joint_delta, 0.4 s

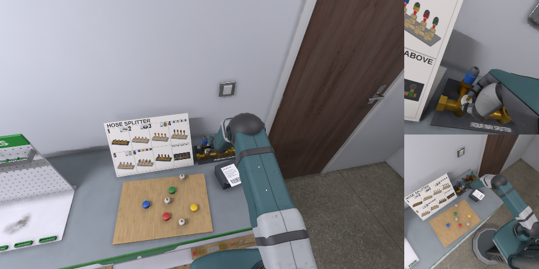R joints -9 67 85 -12 23, 710 128 70, 6 25 -97, 99 -16 2, 9, tips 15 30 124, 15 64 125, 7 45 63. Torso joints 835. Base. Camera 19 171 928, 69 -1 -72, -2 -100 0

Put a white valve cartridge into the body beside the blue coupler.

R500502500499500507t500495500i499505500m500500500 B500500500
